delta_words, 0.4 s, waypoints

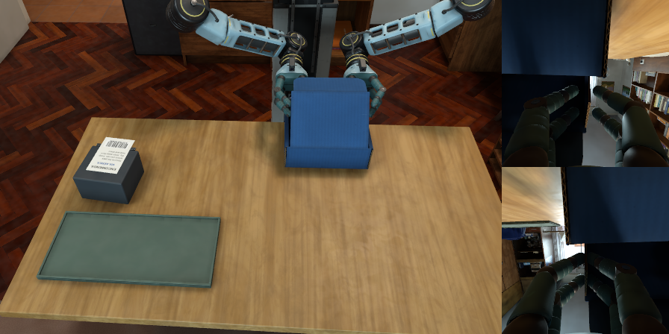R 85 689 858, -6 16 -99, 100 -2 -7, 0, tips 18 -6 131, 19 7 131, -19 7 131, -19 -6 131. L 266 689 851, -2 15 -99, 100 3 -2, 19, tips 19 18 131, 19 -17 131, -19 -17 131, -19 18 131. Base. Camera 802, -2 73 69, 100 2 0

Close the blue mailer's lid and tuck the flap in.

R down 1 near 1 tipaway 0t500516492i500477486m500476487r500523487 L right 29 up 7 away 39 tipaway 1 cw 2t500500500i500500500m500500500r500500500 B500500500
